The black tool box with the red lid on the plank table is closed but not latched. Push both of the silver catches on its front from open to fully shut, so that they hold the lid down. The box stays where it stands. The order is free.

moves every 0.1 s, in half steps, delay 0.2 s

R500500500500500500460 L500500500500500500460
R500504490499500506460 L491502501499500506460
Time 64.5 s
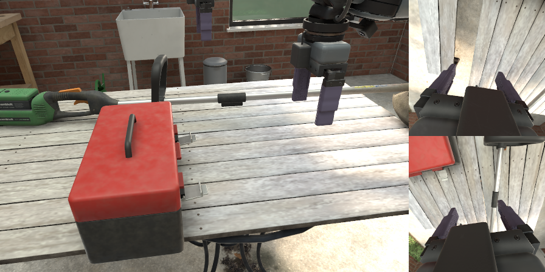C531 R505550472500600500487500599094e592503494 L554564374500600500487500599094e643519383

R501512477499500513460 L477504502499500513460
R502522462498500521500 L462508502498500521500
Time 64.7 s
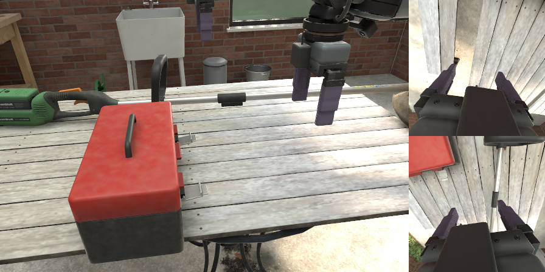C531 R504550472499600500487500599094e592503494 L553564374500600500487500599094e643519383

R503528449495500528500 L449510504496500530460
R503530442496500532460 L445510505496500532460
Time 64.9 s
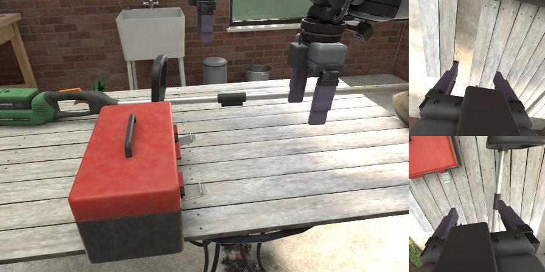C531 R505552469493600500487500599089e594505494 L550565374493600499487500599077e643519383

R502532440495500535460 L441510503495500535460
R502530440495500535460 L439510504495500535460
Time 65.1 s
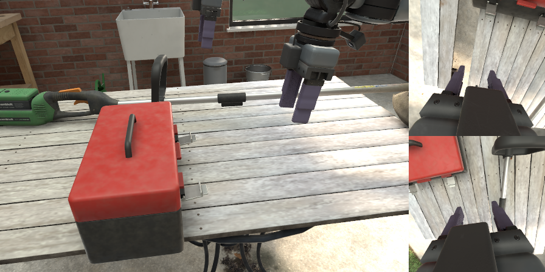C531 R505554464485599498487500599067e599508494 L546566374485599498487500599055e644519383

R503530442495500535462 L440510506495500535500
R503530442495500535500 L439508504495500535500
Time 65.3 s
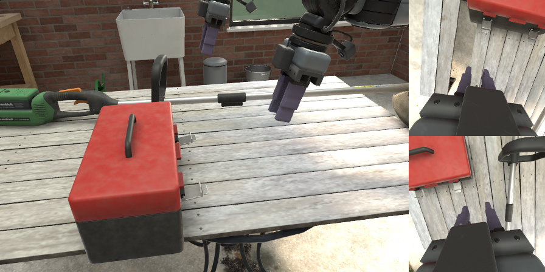C531 R505559456469595496488500599031e603510495 L538567375470595496487500599019e644519383

R503530442494500533500 L439508504495500535500
R503528442496500532500 L439506504497500537500
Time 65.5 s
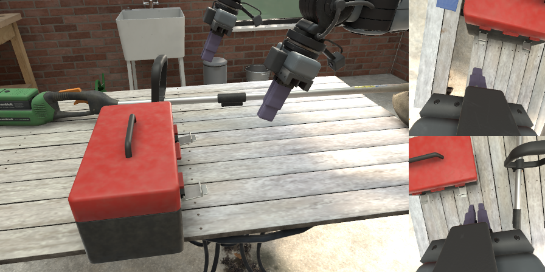C531 R505562449457590495488500599002e606512497 L531568375458591494487500599000e645519382

R502526440497500534500 L442506504497500534500
R503524449496498530500 L449504504496500530500
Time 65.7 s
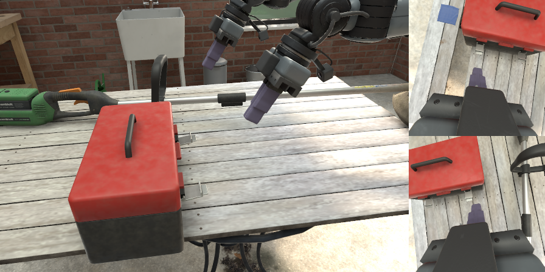C531 R506565443446584493488500599000e608513499 L524569376447584493487500599000e644519382

R502518462497498524500 L461502503497500524500
R502510479498500514500 L477502502499500516500
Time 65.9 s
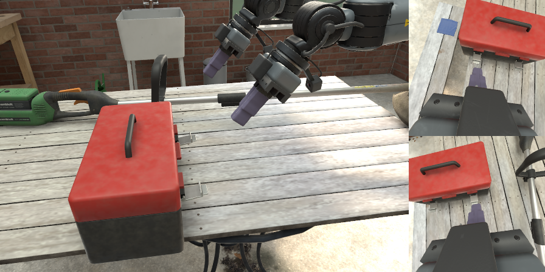C531 R506568436436577492488500599000e609513498 L518570376437577492487500599000e643519382

R500502490499500506500 L491500501
hold
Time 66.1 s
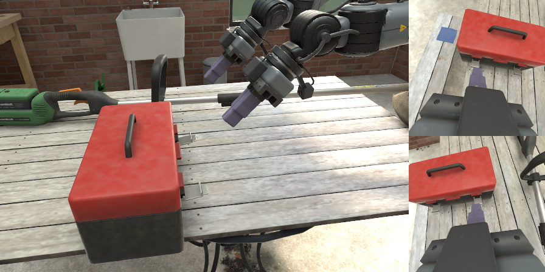C531 R507570433431572491487500599000e609513497 L514570376431572491487500599000e642519382

hold
hold
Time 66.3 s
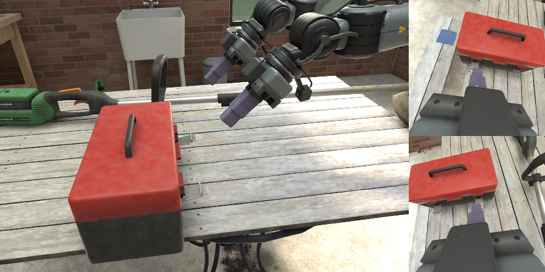C531 R507570432430571491487500599000e609513496 L514570376430571491487500599000e642519382

R501506502 L500504500
R501516502e501516502 L500516500e501516502
R500530500e500534500 L500530500e501534502
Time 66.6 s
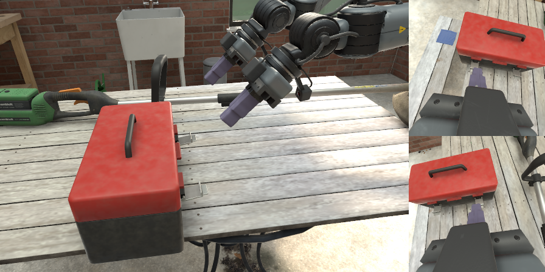C531 R507570432430571491487500599000e609513496 L514570376430571491487500599000e642519382

R500544500e500544500 L500544500e501544502
R500552500e500542497 L500552500e500542500
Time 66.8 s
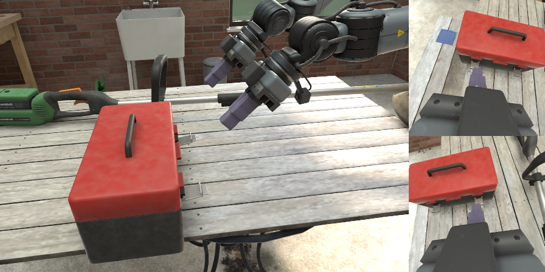C531 R507573432430571491487500599000e609514496 L514573376430571491487500599000e642520382

R500548500e500540497 L500550500e500540500
R500542500e500540500 L500542500e500540500
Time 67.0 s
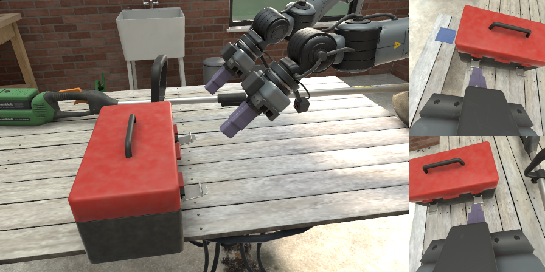C531 R507578432430571491487500599000e609519496 L514578376430571491487500599000e642525382

R500542500e500540500 L500540500e500540500
R500540500e500540500 L500538500e502540499
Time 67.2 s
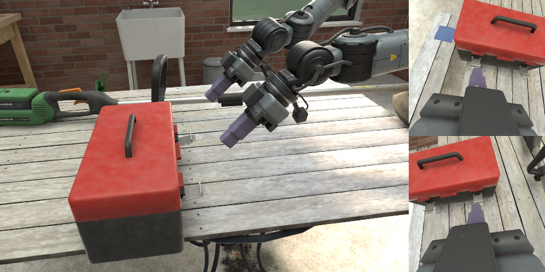C531 R507583432430571491487500599000e609524496 L514583377430571491487500599000e642529382

R500536500e500540500 L500538500e502540499
R500538500e500540500 L500540500e500540500
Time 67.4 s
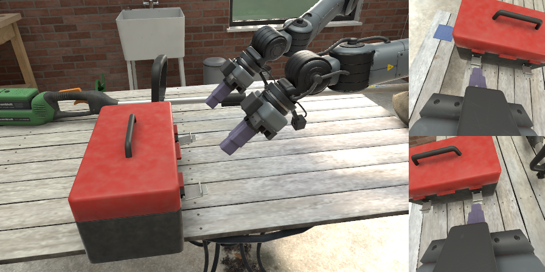C531 R507588432430571491487500599000e609528496 L514588377430571491487500599000e642534382

R500540500e500540500 L500540500e500540500
R500532500e500540503 L500530500e503540500
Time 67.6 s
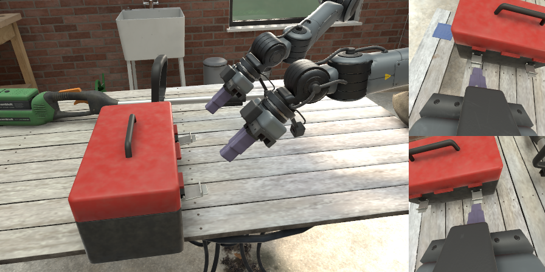C531 R507592432430571491487500599000e609533496 L514592377430571491487500599000e642538382

R500516500e501530504 L500516500e503530500
hold
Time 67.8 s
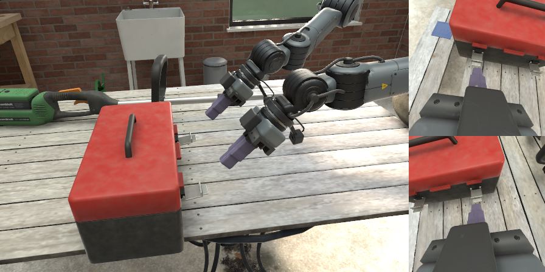C531 R507596432430571491487500599000e609537496 L514596377430571491487500599000e642543382

hold
hold
